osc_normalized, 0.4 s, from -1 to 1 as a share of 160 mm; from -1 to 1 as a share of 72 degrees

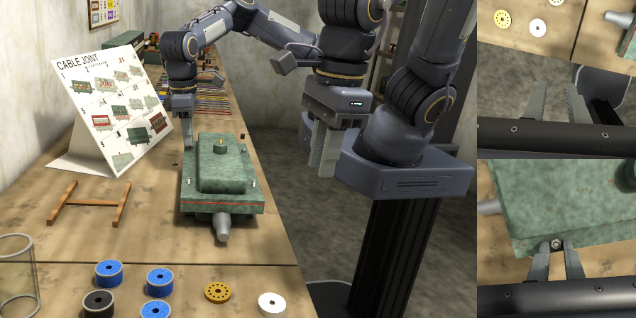R 531 8 97, -14 2 -99, 23 97 -1, 17. L 392 434 216, 1 0 -100, 0 -100 0, 26. Base. Camera 655 908 427, -25 -89 -38, -97 24 9

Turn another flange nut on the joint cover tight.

[0.002, 0.017, -0.009, 0.079, -0.011, 0.562, 0.68, 0.000, 0.000, 0.000, 0.000, 0.000, 0.000, 0.53, 0.000, 0.000, 0.000]
